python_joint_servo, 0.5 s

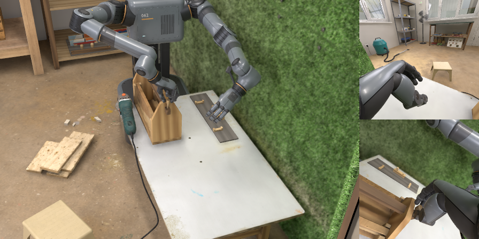R joints 94 61 -96 107 125 -40 -43, 530 -44 559, 1 0 -100, 2 100 0, 14, tips 15 31 123, 25 60 124, 6 64 124, -14 42 57. L joints 72 28 -34 36 98 -72 -18, 741 102 605, -29 -48 -83, -80 60 -6, 36, tips 17 -20 124, 26 -73 125, 6 -73 125, -15 -74 121. Torso joints 256. Base. Camera 2218 -427 1711, -78 20 -59, 24 97 1
right.servo_j([1.638, 1.070, -1.673, 1.874, 2.186, -0.694, -0.748])
right.gripper.move(0.014)
right.move_thumb(0.015, 0.031, 0.123)
right.move_index(0.025, 0.060, 0.124)
right.move_middle(0.006, 0.064, 0.124)
right.move_ring(-0.014, 0.042, 0.057)
left.servo_j([1.256, 0.495, -0.585, 0.624, 1.711, -1.257, -0.311])
left.gripper.move(0.036)
left.move_thumb(0.017, -0.020, 0.124)
left.move_index(0.026, -0.073, 0.125)
left.move_middle(0.006, -0.073, 0.125)
left.move_ring(-0.015, -0.074, 0.121)
torso.move(0.256)
base.move(0.000, 0.000, 0.000)

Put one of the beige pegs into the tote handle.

right.servo_j([1.640, 1.103, -1.635, 1.853, 2.213, -0.753, -0.768])
right.gripper.move(0.026)
right.move_thumb(0.016, 0.025, 0.124)
right.move_index(0.026, 0.068, 0.125)
right.move_middle(0.006, 0.069, 0.125)
right.move_ring(-0.013, 0.040, 0.066)
left.servo_j([1.257, 0.494, -0.585, 0.622, 1.711, -1.257, -0.312])
left.gripper.move(0.037)
left.move_index(0.026, -0.072, 0.125)
left.move_middle(0.006, -0.073, 0.124)
